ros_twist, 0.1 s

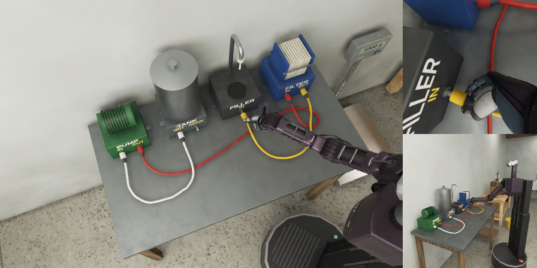R 633 -283 47, 86 19 -48, -33 -52 -79, 16, tips 11 24 104, 19 55 105, 4 50 105, -8 36 47, -18 35 43. Base. Camera 407 413 1488, 24 -33 -91, -85 -52 -3

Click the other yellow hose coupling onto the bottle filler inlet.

twist: {linear: {x: 0.006, y: -0.003, z: 0.002}, angular: {x: 0.00, y: 0.00, z: 0.00}}
gripper: {position: 0.001}
thumb: {thumb_x: 0.000, thumb_y: 0.000, thumb_z: 0.000}
index: {index_x: 0.000, index_y: 0.000, index_z: 0.000}
middle: {middle_x: 0.000, middle_y: 0.000, middle_z: 0.000}
ring: {ring_x: 0.000, ring_y: 0.000, ring_z: 0.000}
little: {little_x: 0.000, little_y: 0.000, little_z: 0.000}
cmd_vel: {linear: {x: 0.000, y: 0.000}, angular: {z: 0.00}}
